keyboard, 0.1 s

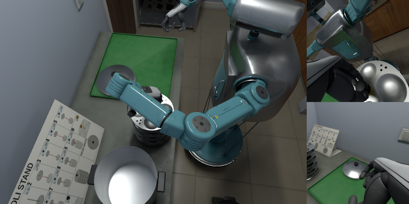R 87 730 851, 2 84 -54, -100 0 -3, 29, tips 17 17 107, 16 77 108, 6 44 74. L -23 742 428, 0 100 0, -88 0 -48, 23, tips 15 -27 124, 22 -67 125, 4 -65 126. Base. Camera 989, -2 86 52, 100 2 0

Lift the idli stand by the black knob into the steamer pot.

L> x15 thumb 1 8 3 index 1 -6 2 middle 0 -4 1
